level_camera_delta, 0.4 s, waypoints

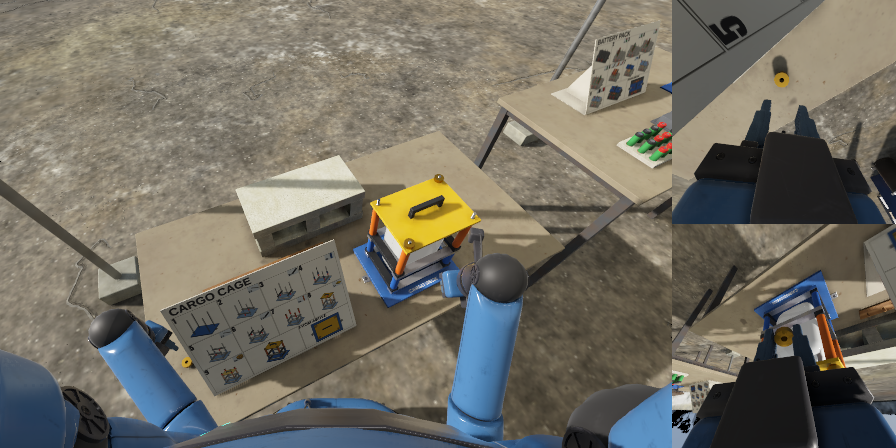R 262 633 283, 6 93 36, -100 8 -4, 26. L -433 821 178, 0 100 0, -37 0 -93, 36. Base. Head 0 54. Camera 910, 0 81 58, 100 0 0

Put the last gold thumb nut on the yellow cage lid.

R500500500500500500474 L504504503501503500500 B500500500
